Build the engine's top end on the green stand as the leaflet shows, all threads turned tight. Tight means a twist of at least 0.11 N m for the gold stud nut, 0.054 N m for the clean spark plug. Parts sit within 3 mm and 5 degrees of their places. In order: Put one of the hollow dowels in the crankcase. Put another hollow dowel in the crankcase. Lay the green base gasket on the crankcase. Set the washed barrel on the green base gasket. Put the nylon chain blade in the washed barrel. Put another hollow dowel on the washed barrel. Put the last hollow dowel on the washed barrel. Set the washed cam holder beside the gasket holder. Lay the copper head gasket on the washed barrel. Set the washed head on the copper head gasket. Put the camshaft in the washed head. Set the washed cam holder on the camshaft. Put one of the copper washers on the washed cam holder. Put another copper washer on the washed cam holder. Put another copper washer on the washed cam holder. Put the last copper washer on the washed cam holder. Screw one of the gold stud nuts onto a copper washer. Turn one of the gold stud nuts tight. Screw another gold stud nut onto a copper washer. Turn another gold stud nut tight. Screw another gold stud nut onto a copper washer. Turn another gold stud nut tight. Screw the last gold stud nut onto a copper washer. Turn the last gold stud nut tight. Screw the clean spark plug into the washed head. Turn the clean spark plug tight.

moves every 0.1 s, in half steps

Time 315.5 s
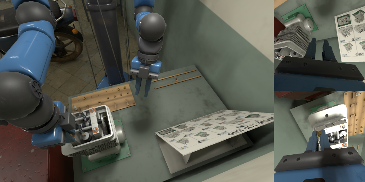C557 R447603274500600499490501599013e421557349 L501610315489591459597500475023e506588413

R500500500501606498500
R500500500501606498500
R500500500500604500500
R500500500500604500500
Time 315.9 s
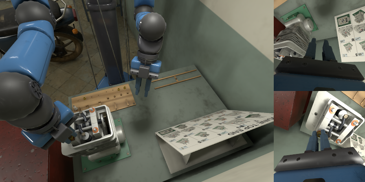C557 R447603274500600500565500576013e421557349 L501610316489591459597500475023e506588413

R500500500500604500500
R500500500500604500500
R500500500500606500500
R498500499498606499500
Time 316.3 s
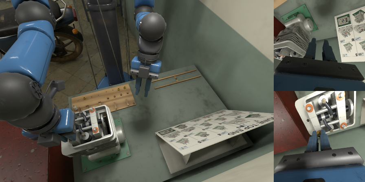C557 R448603274500600500600500506013e421557349 L501610316489591459597500475023e506588413

R498500499498606499500
R498500499500606500500
R498500499500604500500
R498500499498604499500
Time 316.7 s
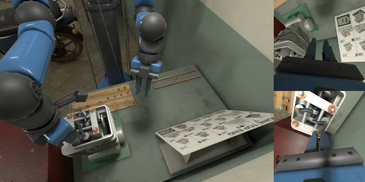C557 R448603274500600500573500432013e421557349 L502610316489591459597500475023e506588413

R498500499498604499500
R498500499500606500500
R498500499500606500500
R497500501500604500500
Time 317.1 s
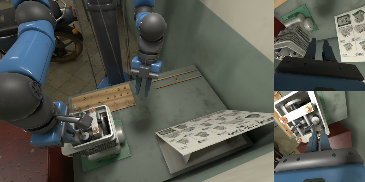C557 R448603274500600500501500400013e421557349 L502610316489591459597500475023e506588413

R497500501500604500500
R497500501500606500500
R497500501500606500500
R497500501500598500500
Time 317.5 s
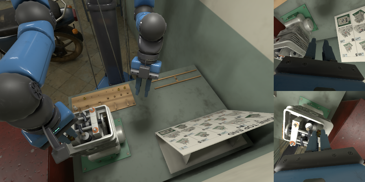C557 R448603274500600500429500430013e421557349 L502610315489591459597500475023e506588413

R497500501500560500500
hold
hold
R497500501499500502500
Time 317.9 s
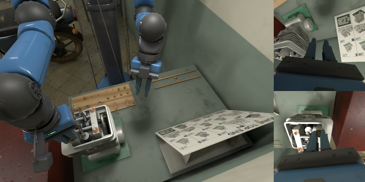C557 R448603274500600500413500451013e421557349 L502610315489591459597500475023e506588413

hold
hold
R497500501500498500510
R497500501500498500507
hold
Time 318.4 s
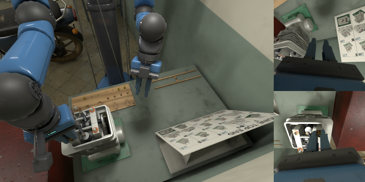C557 R447604274500600500413500451018e421557349 L502610315489591459597500475023e506588413

hold
R499500502500492500500
R502498501500456500500
R502498501500416500500
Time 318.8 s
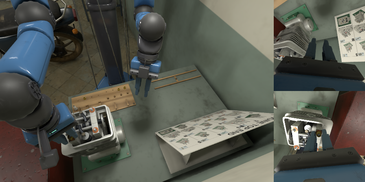C557 R447603274500600500427500432020e421557349 L501610315489591459597500475023e506588413

R502498501500398500500
R500500500500394500500
R500500500500396500500
R499498502500396500500
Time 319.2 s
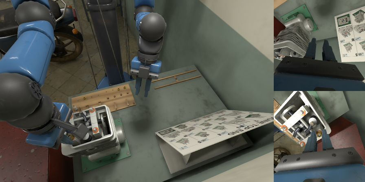C557 R447604274500600500498500400020e421557349 L501610315489591459597500475023e506588413

R499498502500394500500
R500500500500396500500
R500500500500396500500
R500498500500394500500
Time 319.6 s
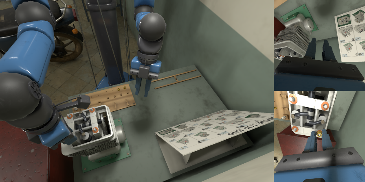C557 R447603274500600500563499423020e421557349 L501610315489591459597500475023e506588413

R500498500499394502500
R500500500499396502500
R499500502500396500500
R499500502502396501500
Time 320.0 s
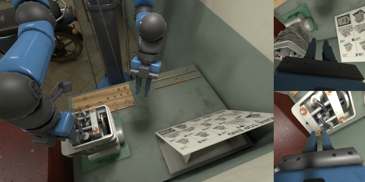C557 R447603274500600499600500502020e421557349 L501610315489591459597500475023e506588413

R500498500502394501500
R500498500500394500500
R500500500500396500500
R500500500500396500500
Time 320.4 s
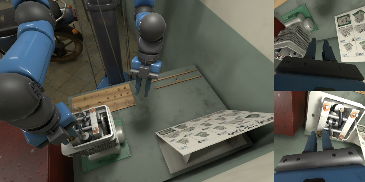C557 R447604274500600500568500574020e421557349 L501610315489591459597500475023e506588413

R500498500500396500500
R499498502500396500500
R499498502500394500500
R500500500500394500500
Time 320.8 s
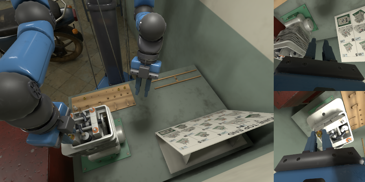C557 R447603274500600500493500600020e421557349 L501610315489591459597500475023e506588413

R500500500500396500500
R500498500499396502500
R500498500499396502500
R502500501500402500500
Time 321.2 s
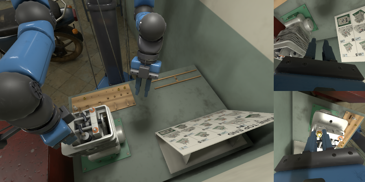C557 R447603274500600500424500565020e421557349 L501610315489591459597500475023e506588413

R500500500500440500500
R499500502500480500500
hold
R500498500
R500498500500500500489
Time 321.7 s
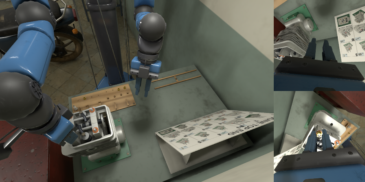C557 R447603274500600500414500551020e421557349 L501610315489591459597500475023e506588413

hold
hold
hold
hold
hold
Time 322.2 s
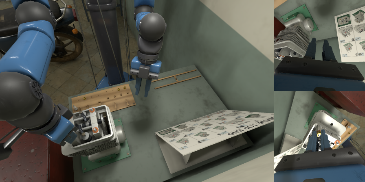C557 R448603274500600499414500550013e421557349 L501610315489591459597500475023e506588413

R499500502500508500500
R499500502500546500495
R499500502500584500500
R499500502500600500500
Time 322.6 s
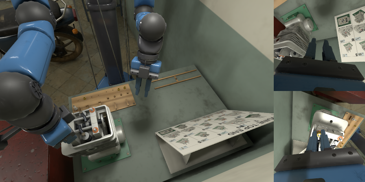C557 R448603274500600499435500576013e421557349 L501610315489591459597500475023e506588413

R499500502500604500500
R499500502500606500500
R499500502500606500500
R500500500500604500500
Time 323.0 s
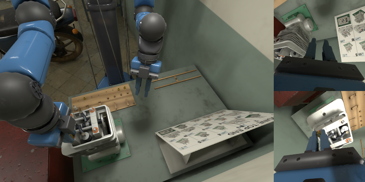C557 R448603274500600500511500599013e421557349 L501610315489591459597500475023e506588413

R500500500500604500500
R500500500498606499500
R499500502498606499500
R499500502500604500500
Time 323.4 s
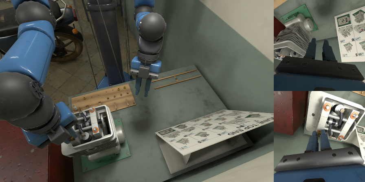C557 R448603274500600499579501561013e421557349 L501610315489591459597500475023e506588413

R499500502500604500500
R500500500500604500500
R500500500500606500500
R500500500498604499500
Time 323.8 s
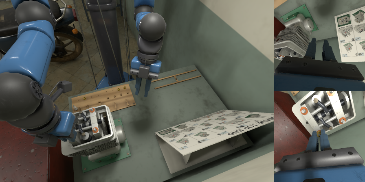C557 R448603274500600500600500496013e422557349 L501610315489591459597500475023e506588413

R498500499498604499500
R497500501498604499500
R500500500500606500500
R500500500501606498500
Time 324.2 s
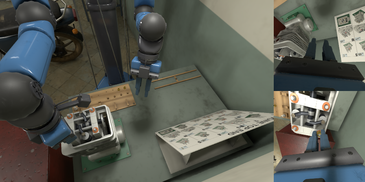C557 R448603274500600500558500419013e421557349 L502610315489591459597500475023e506588413

R500500500498604499500
R497500501498604499500
R497500501500606500500
R499500502500606500500
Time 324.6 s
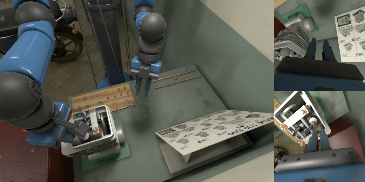C557 R448603274500600500482500402013e421557349 L502610315489591459597500475023e506588413

R499500502500604500500
R499500502500604500500
R499500502500598500500
R499500502500560500500
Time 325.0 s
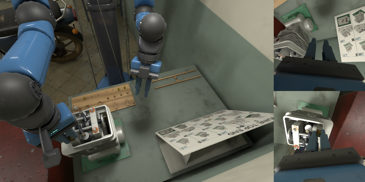C557 R448603274500600500418500443013e421557349 L501610315489591459597500475023e506588413

R497500501500520500500
R497500501500504500500
hold
hold
R499500502500500500510
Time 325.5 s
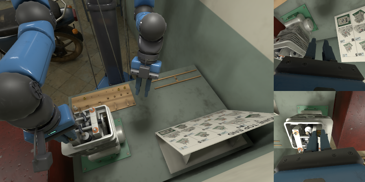C557 R448603274500600500413500451013e421557349 L502610315489591459597500475023e506588413

R499500502500500500507
hold
hold
R500498500500492500500
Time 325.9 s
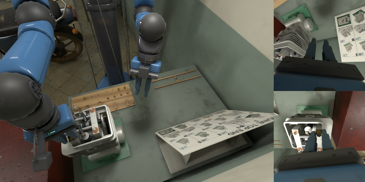C557 R447604274500600500413500451020e421557349 L501610315489591459597500475023e506588413

R501498498500454500500
R501498498500414500500
R500500500500398500500
R499500502500396500500
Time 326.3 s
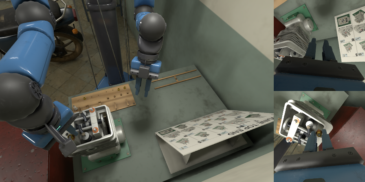C557 R447604274500600500459500409020e421557349 L501610315489591459597500475023e506588413

R499500502500396500500
R500498500500396500500
R500498500500394500500
R500500500500394500500
